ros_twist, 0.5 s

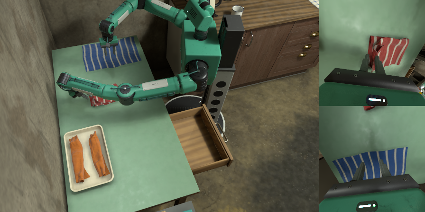R 618 -83 935, 3 0 -100, 95 32 3, 44. L 730 209 835, -44 -17 -88, -83 -30 48, 18. Base. Camera 298 1247 2139, -1 -60 -80, -100 -1 2

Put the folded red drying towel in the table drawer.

right_twist: {linear: {x: 0.000, y: 0.000, z: 0.000}, angular: {x: 0.00, y: 0.00, z: 0.00}}
right_gripper: {position: 0.044}
left_twist: {linear: {x: 0.002, y: 0.018, z: 0.059}, angular: {x: 0.11, y: -0.32, z: 0.00}}
left_gripper: {position: 0.018}
cmd_vel: {linear: {x: 0.000, y: 0.000}, angular: {z: 0.000}}
